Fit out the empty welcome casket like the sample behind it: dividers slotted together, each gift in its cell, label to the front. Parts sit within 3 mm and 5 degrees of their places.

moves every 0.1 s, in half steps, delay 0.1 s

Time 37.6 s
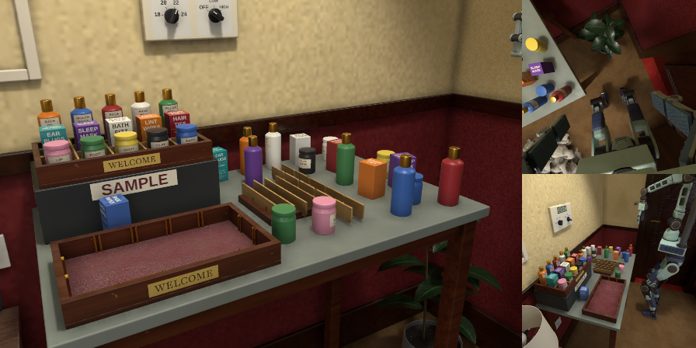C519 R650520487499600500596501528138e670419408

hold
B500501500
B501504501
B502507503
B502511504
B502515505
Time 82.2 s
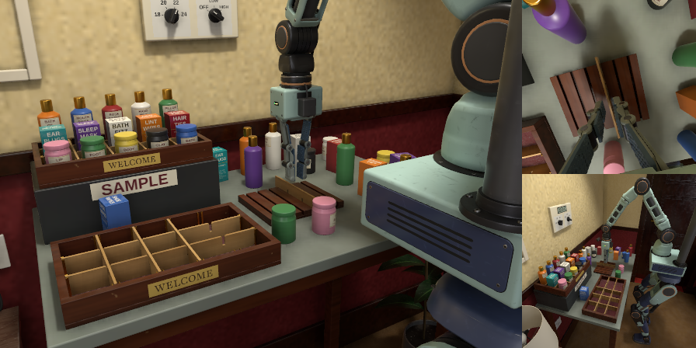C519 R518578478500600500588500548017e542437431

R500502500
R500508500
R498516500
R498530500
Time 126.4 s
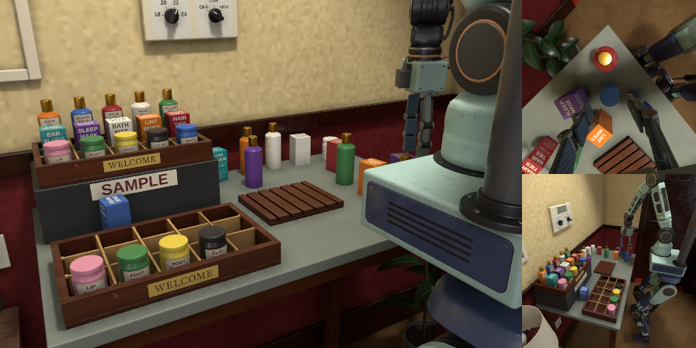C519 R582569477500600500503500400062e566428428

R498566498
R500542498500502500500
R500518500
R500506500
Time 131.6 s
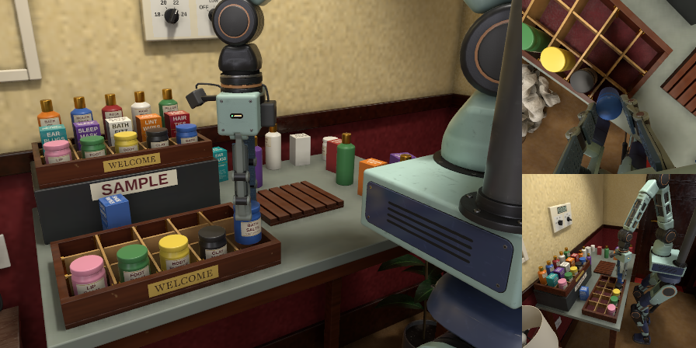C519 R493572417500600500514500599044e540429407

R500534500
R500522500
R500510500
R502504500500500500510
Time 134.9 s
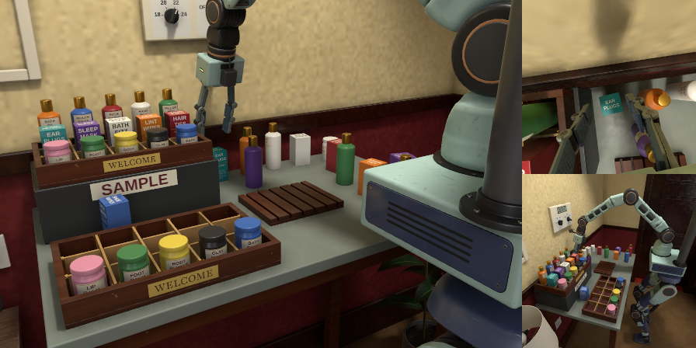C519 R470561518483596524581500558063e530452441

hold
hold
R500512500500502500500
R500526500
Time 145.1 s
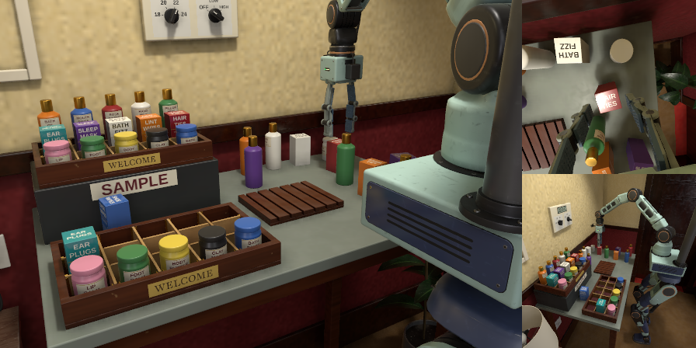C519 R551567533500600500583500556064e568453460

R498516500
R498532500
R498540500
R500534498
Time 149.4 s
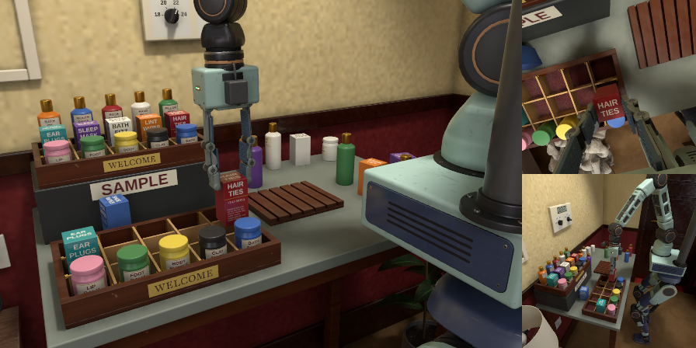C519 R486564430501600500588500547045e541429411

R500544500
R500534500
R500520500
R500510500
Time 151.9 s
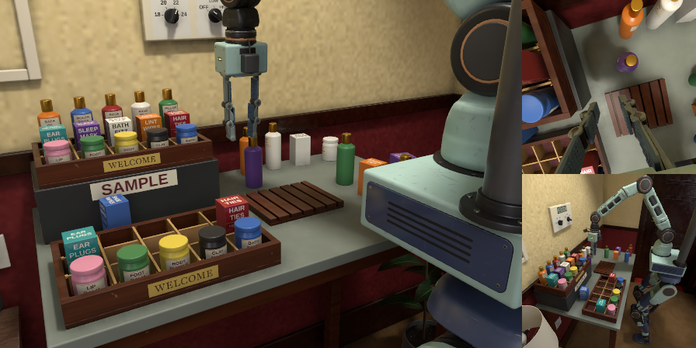C519 R489555492496600508588500548039e543439435

R505500631506500505500
R504502623508500503500
R503500613508500503500
R502500583
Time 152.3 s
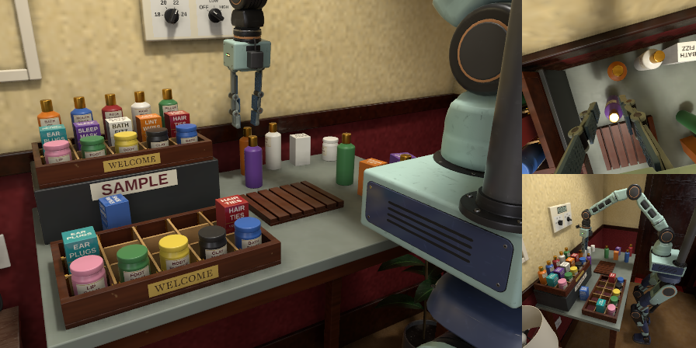C519 R490555520494599511587500549039e542451449

R503500553504500502500
R498500522
hold
hold
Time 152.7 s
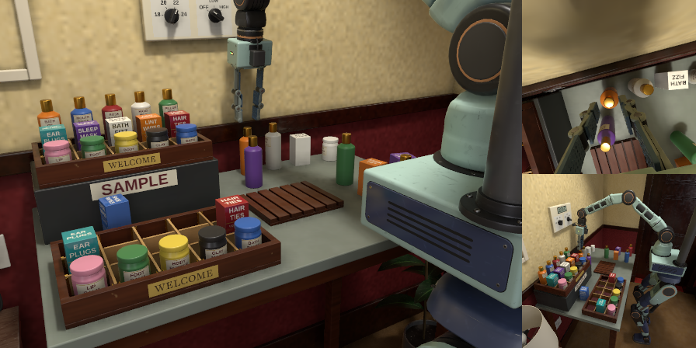C519 R491555530493599512587500549039e542455453

hold
R500508500
R500518500
R500532500
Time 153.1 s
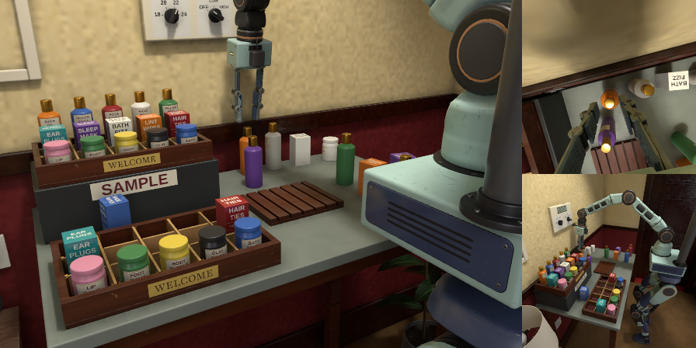C519 R491556530493599513587500549039e542456453

R500540500
R500534498
R500522500
R500510500
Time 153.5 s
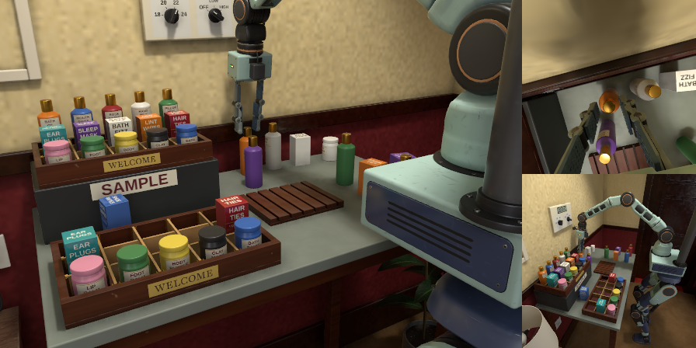C519 R491564530493599513587500549039e541458455

hold
hold
R500498500500498500479
hold
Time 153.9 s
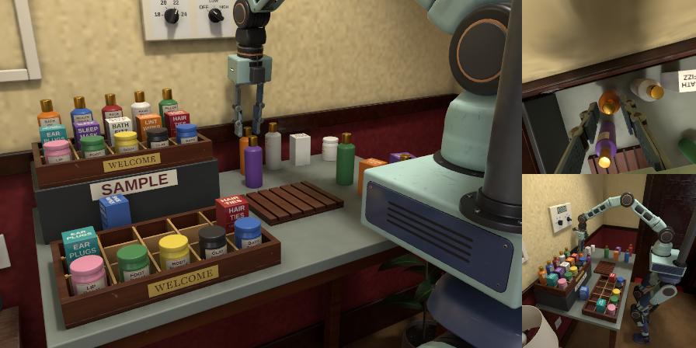C519 R491565529493599513587500549039e541459455

hold
hold
hold
hold
R500500500500500500495
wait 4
R500478500
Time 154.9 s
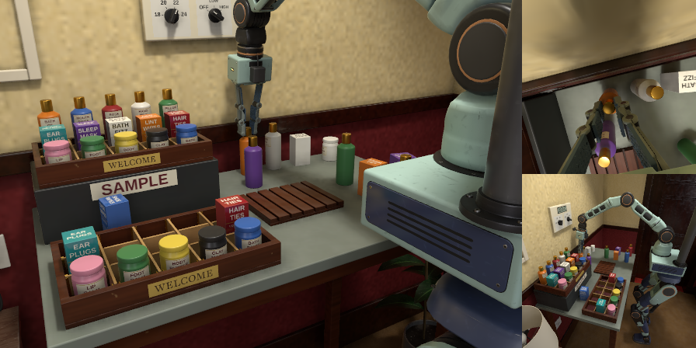C519 R491564529493599513587500549021e541459455

R500452500
R500416500
R500392500
R498378496500502500500
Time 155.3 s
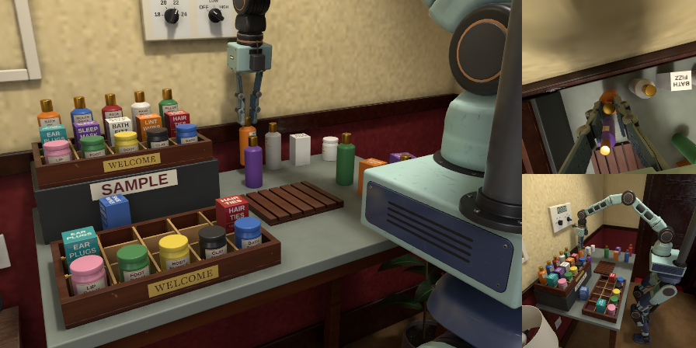C519 R491551530493599513587500550021e543453451

R495380487
R482380462500506500500
R469388432500510500500
R457418405500512500500
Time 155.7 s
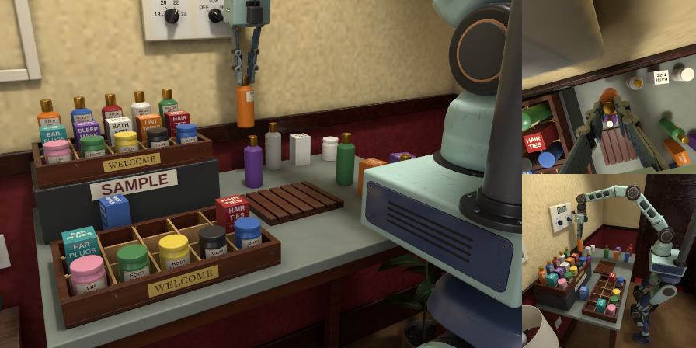C519 R488525524493599513589500546021e544443442

R449452388500516500500
R443478386500516500500
R441492385498516500500
R439500387498516500500
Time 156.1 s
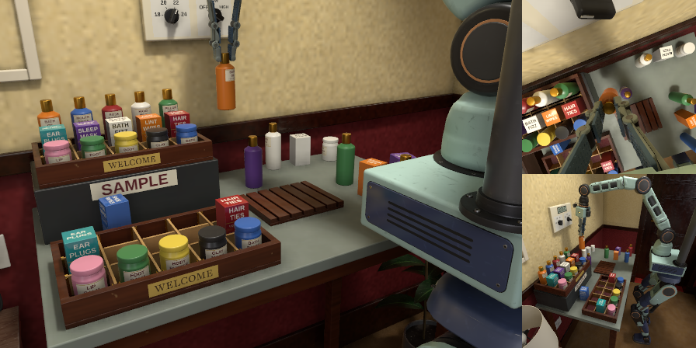C519 R477515499494599515593500536021e542435427

R437500389500518500500
R439500391500518500500
R439500389498516500500
R441498391498516500500
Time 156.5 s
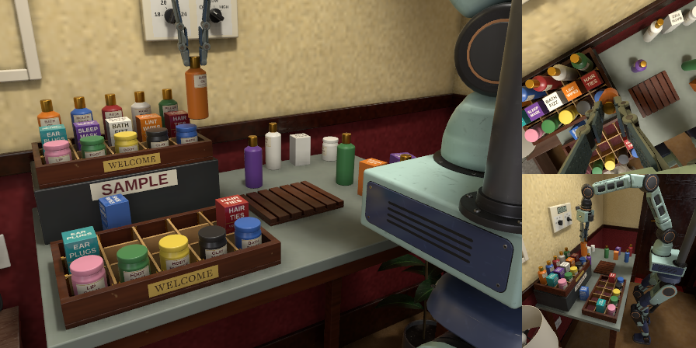C519 R463515475497599515597499523021e538433417

R441498393500516502500
R437500393500516502500
R436500395498518502500
R436504399498518500500
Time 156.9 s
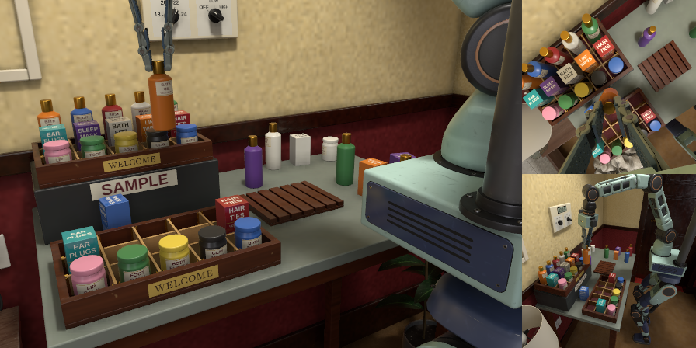C519 R449515451499599515599500511021e531434409

R436512401500516500500
R434536401500516502500
R434562403500516502500
R435588409500516502500
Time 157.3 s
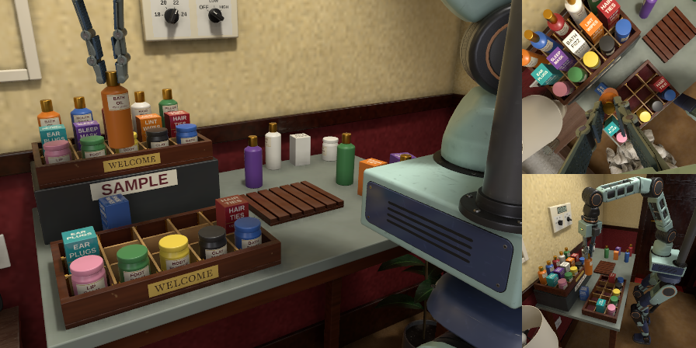C519 R435521429501599515600500497021e518442402

R440602417500514502500
R456606441498510502500
R473598465498506502500
R489570487
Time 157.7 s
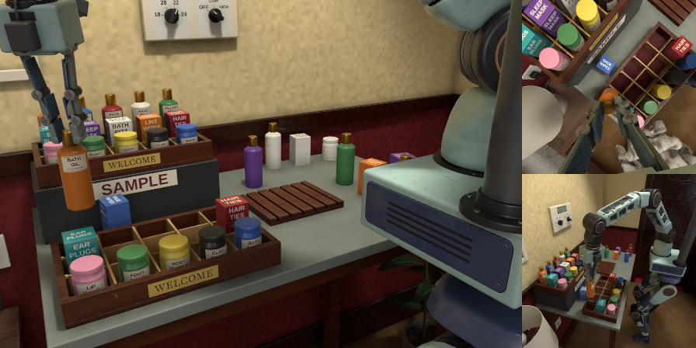C519 R423543413502599515599499488021e506454397

R498540498
R500516500
hold
R500500500
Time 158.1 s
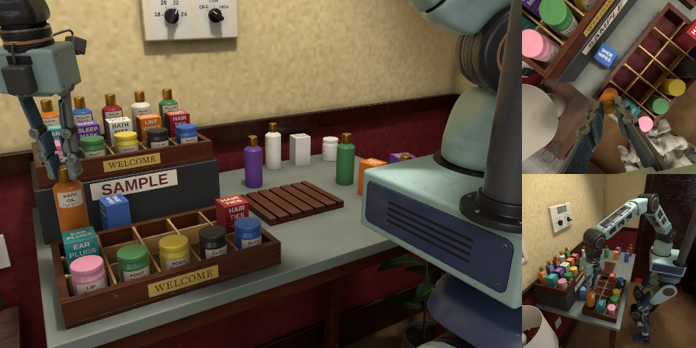C519 R423551412502599514599500487021e505455397

hold
R502502502
R502514500e497504508
R500528500
R500540500
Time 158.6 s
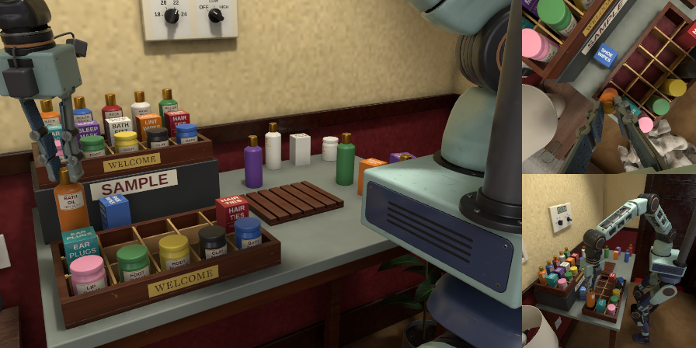C519 R423554412502599515599500487021e504456398

R500542500
R500534500
R500522500
R500510500
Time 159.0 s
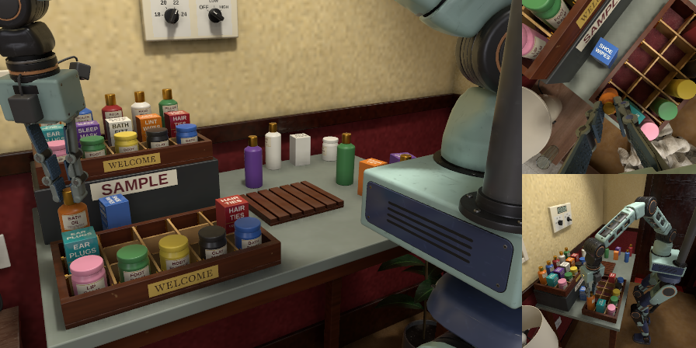C519 R423562412502599514599500487021e502459398

R500504500502500500510
R500502498502500500505
hold
hold
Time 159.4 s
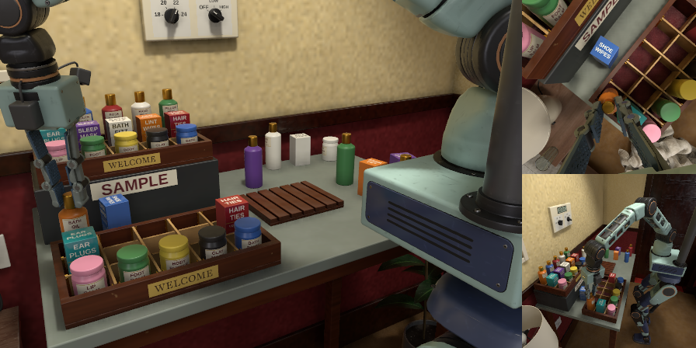C519 R423563412502599515599500487027e502459397

hold
hold
R500478502
R502454502
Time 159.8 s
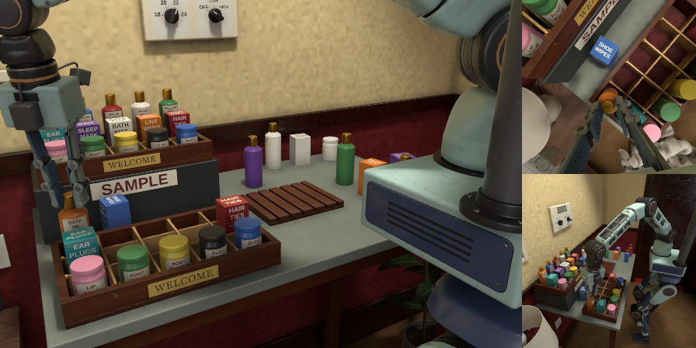C519 R423561412502599515599500487027e503459397

R504426502
R511414509
R529434529500498498500
R551466551500494498500
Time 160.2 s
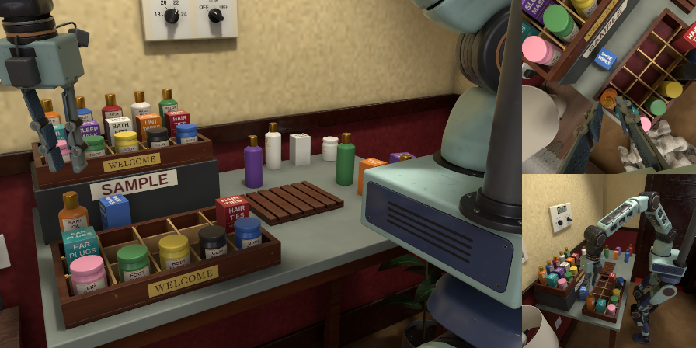C519 R426545415501599516599500488027e509451398

R573488574502492498500
R588496585504490498537
R593500590504490498500
R593500592502490498500
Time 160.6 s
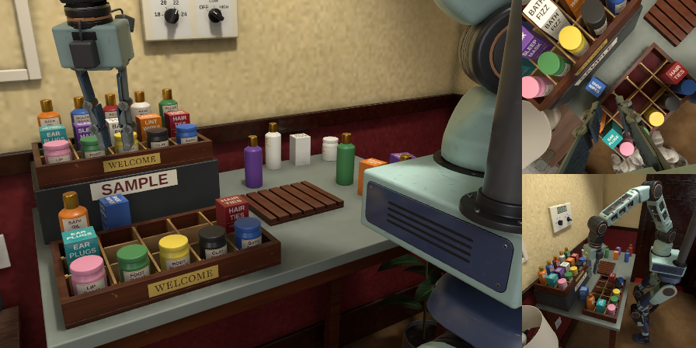C519 R444544433501598518600500495039e522439404

R593500594502490498500
R591500596504490498500
R585500595504490498500
R584500601504490498500
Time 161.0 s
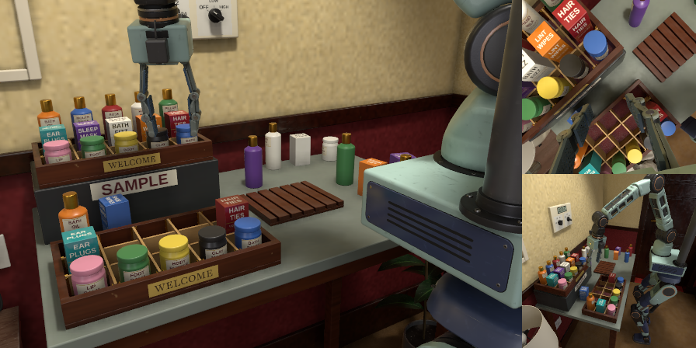C519 R464544454499598520600500503064e535432410

R584498605502490500500
R582498605502490500500
R580500605504490498500
R578500604504490498500
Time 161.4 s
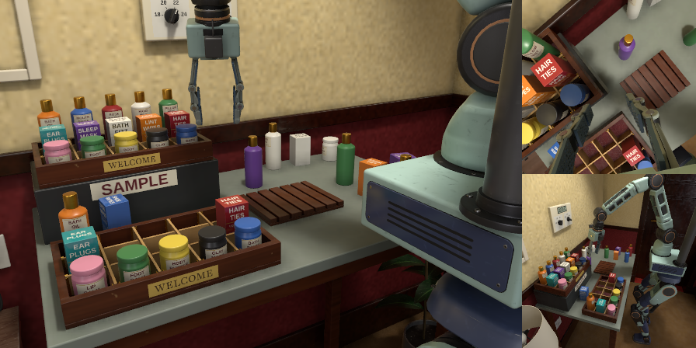C519 R482544477497598522599500511064e543430416

R574500606504490500500
R573500608504490500500
R573500608504490500500
R571498610504490500500
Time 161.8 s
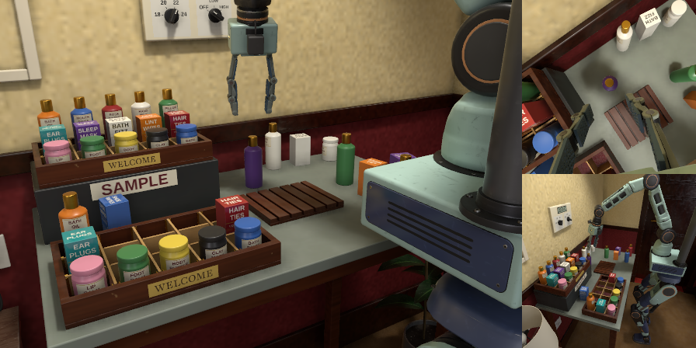C519 R499544500495597524598500519064e549431425

R571500612504490500500e528518557
R569500612504490500500e530524561
R567502613506490501500e528530561
R563510613506490501500e528538565
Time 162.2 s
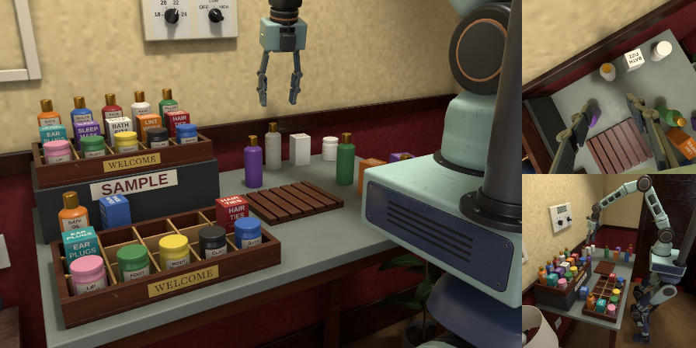C519 R514544525493596526596500527064e556436438

R561534611504490500500
R554558602504492500500
R539580574504494500500
R524588545
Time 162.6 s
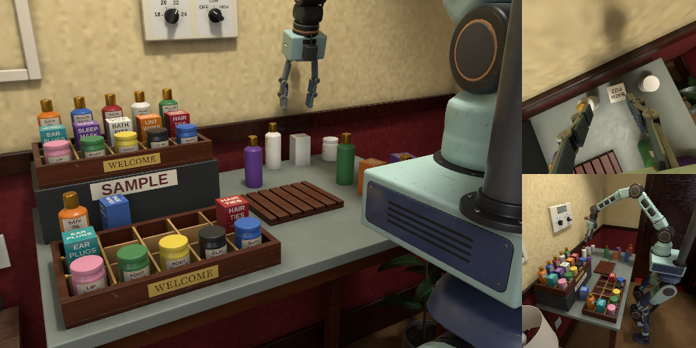C519 R526555547491596527594500533064e560449455

R508570519
R499546506
R498520498
hold
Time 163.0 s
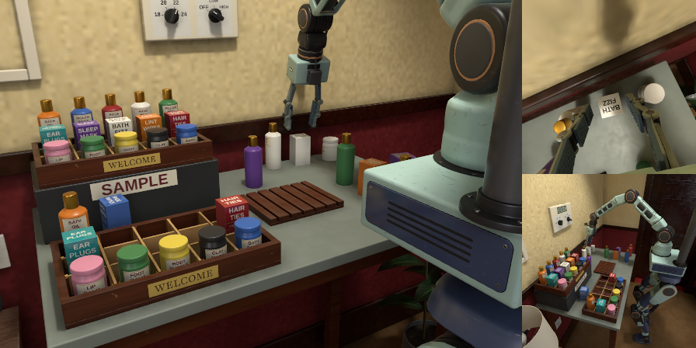C519 R527566550490596528594500533064e560455459

hold
R498500500
R498502500
R500508500
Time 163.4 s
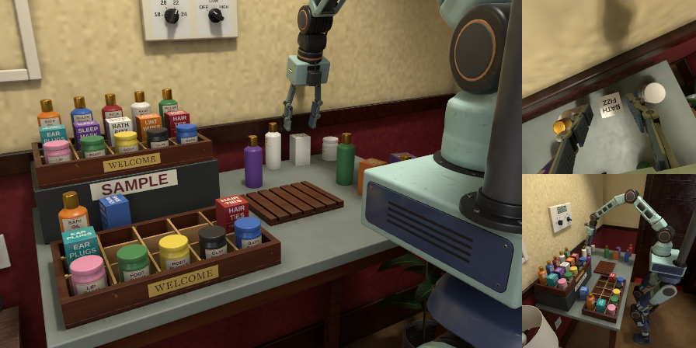C519 R527566549491596528594500533064e559455459

R502518500
R502532500500498500500
R500540500
R500532500
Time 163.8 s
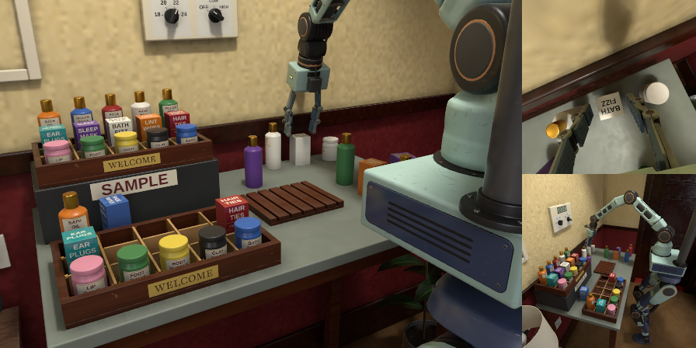C519 R527573550490596528594500534064e559458461

R500522500
hold
R500502500
R500500500
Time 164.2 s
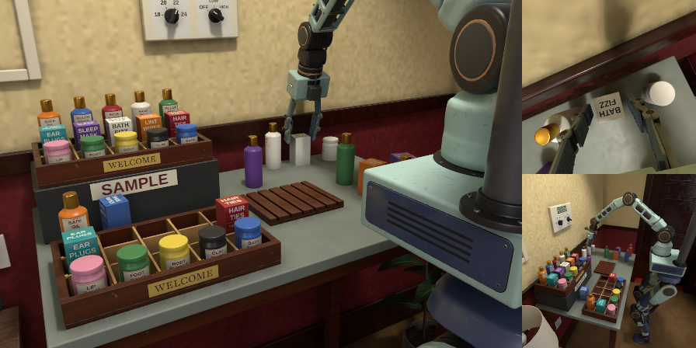C519 R527575550490596528594500534064e559459462

R500500500500500500480
hold
hold
hold
hold
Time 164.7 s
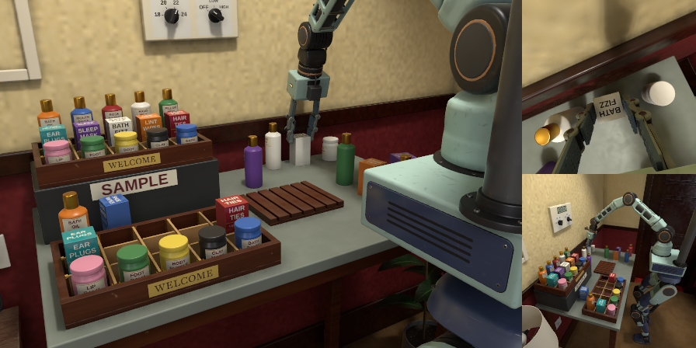C519 R527576550490596528594500534046e559459462

hold
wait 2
R500478500
R500452500
R500418498
